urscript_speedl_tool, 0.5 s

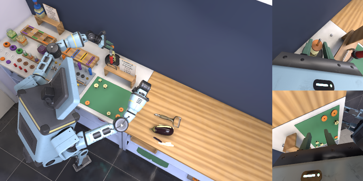R 51 1431 735, -37 93 4, -53 -17 -83, 44. L -138 1398 1217, 78 62 5, 6 0 -100, 35. Base. Camera 1612, 5 87 49, 100 -5 0

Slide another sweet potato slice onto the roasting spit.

speedl(in_tool([0.000, 0.000, 0.000, 0.00, 0.00, 0.00]), a=5) # right
rq_move(153) # right
speedl(in_tool([-0.085, 0.000, 0.070, 0.00, 0.00, 0.00]), a=5) # left
rq_move(184) # left
set_base([0.000, 0.000, 0.000])
